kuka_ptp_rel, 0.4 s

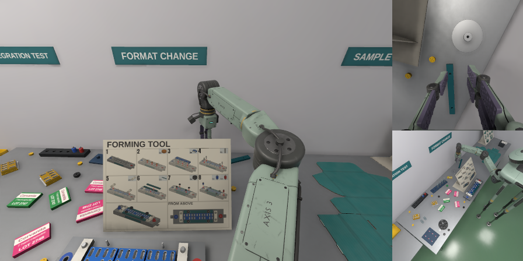R joints 26 109 -90 61 -73 99 -81, 852 67 138, 0 0 -100, 89 46 0, 38. Torso joints 604. Base. Camera 246 15 540, 86 14 -49, 16 -99 0

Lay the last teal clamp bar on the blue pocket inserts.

PTP_REL {A1 -0.09, A2 0.01, A3 -0.04, A4 -0.04, A5 -0.02, A6 0.01, A7 0.04}
SET_base({forward 8.0, left -38.5, turn_left 0.44})
